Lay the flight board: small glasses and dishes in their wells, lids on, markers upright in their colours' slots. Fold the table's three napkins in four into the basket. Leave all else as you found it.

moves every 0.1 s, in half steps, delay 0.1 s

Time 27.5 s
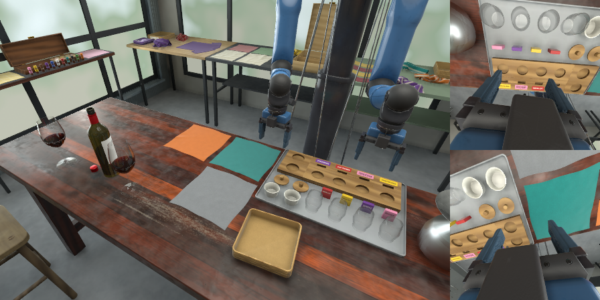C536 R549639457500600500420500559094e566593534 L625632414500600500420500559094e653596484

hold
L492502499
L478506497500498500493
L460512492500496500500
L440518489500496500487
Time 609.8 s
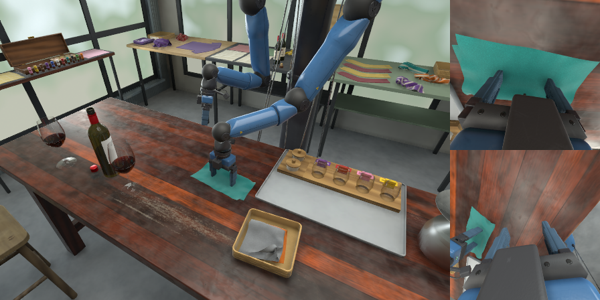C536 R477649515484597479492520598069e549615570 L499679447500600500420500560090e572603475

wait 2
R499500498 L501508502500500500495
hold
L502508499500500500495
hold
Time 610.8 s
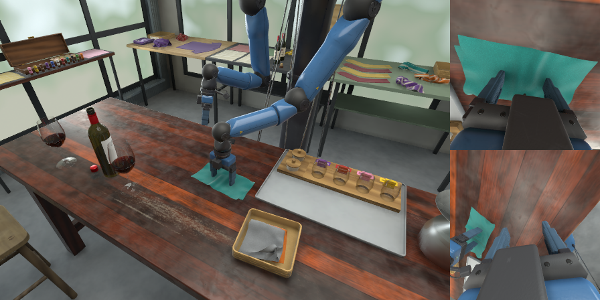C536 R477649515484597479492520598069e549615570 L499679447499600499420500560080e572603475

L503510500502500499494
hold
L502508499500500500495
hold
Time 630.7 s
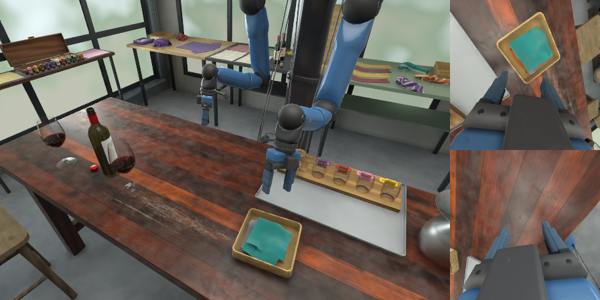C536 R476649515485597479492520598069e549615570 L541641391486594468410475464070e597612468

hold
L500500503
L495498514500504500500
L489498528499510498503
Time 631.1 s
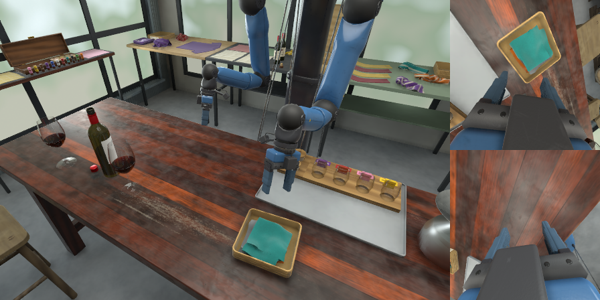C536 R476649515485597479492520598069e549615570 L541641392487594468410475464070e597612468

L482498546498516497500
L478496561496520495505
L475494568494522495500
L473496572496524495507
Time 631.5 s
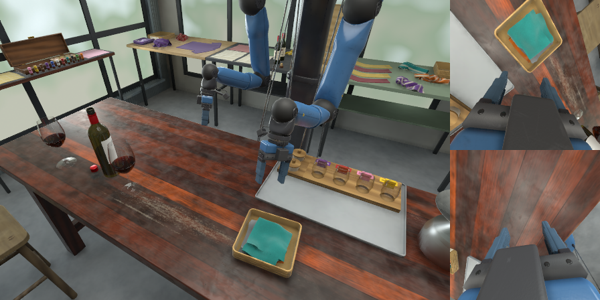C536 R476649515485597479492520598069e549615570 L537640403485593468405477477075e598613473

L473496572496526495500
L473496572496526495500
L473498572496524495500
L471496571496524495505
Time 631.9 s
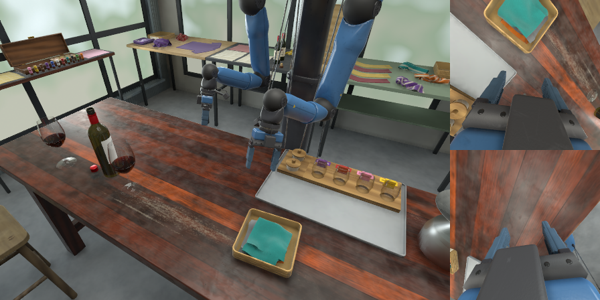C536 R476649515485597479492520598069e549615570 L531639419483593468402480497077e601615480

L473496572496524495500
L473496572496524495500
L472496573496524495500
L473496572495526494504
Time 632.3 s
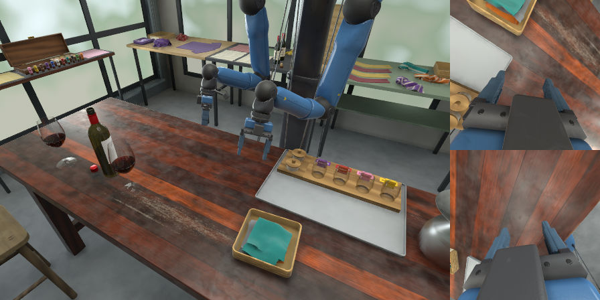C536 R476649515485597479492520598069e549615570 L525638435480593468402485515082e602616485

L473496572497526492500
L473496572498524494500
L473496567498522497500
L476496565498522497503
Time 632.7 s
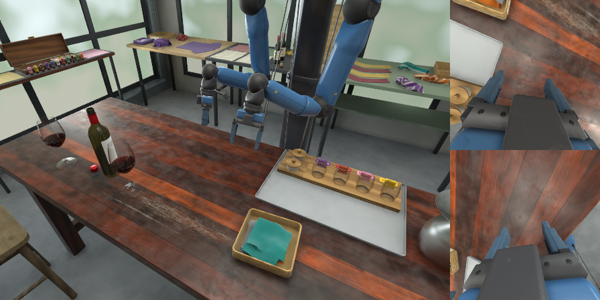C536 R476649515485597479492520598069e549615570 L519637451479593469406490534086e601616488

L481496551498518497500
L486498535498512497500
L493500518499506498500
hold
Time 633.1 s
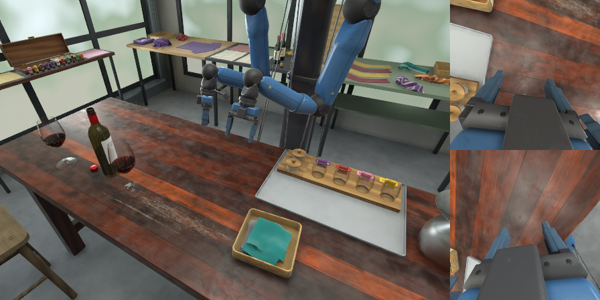C536 R476649515485597479492520598069e549615570 L515637461478592469411493545089e600616490

hold
hold
hold
hold
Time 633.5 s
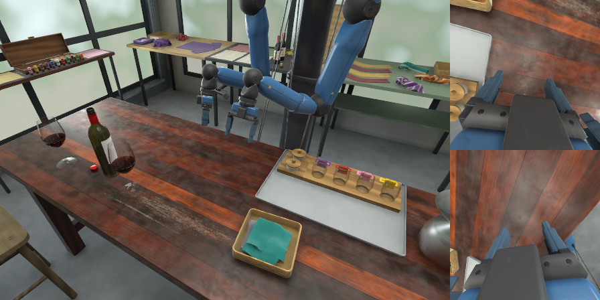C536 R476649515485597479492520598069e549615570 L515637461477592469411493545089e600616490

hold
hold
hold
hold
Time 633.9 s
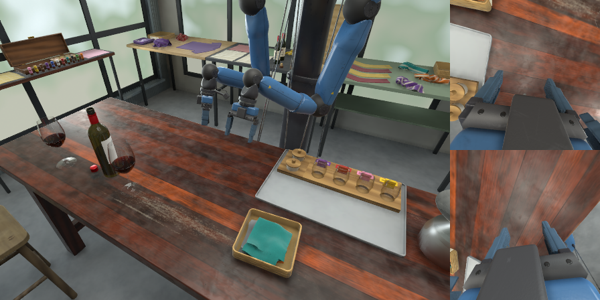C536 R476649515485597479492520598069e549615570 L515637461477592469411493545089e600616490

done
